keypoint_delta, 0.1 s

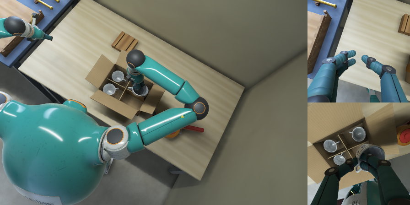R 15 994 406, 1 100 -3, 67 -3 -74, 0, tips 0 -8 144, 12 7 147, -12 10 146. L -434 1008 645, 12 91 40, 96 -1 -27, 13, tips 0 15 145, 12 -15 147, -12 -14 147. Base. Camera 1991, 10 95 30, 99 -11 0

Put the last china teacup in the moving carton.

R485526484497500499497500499t500523487i500479489m500479489 L500500500496500502505500499t500500500i500501500m500500500 B500500500
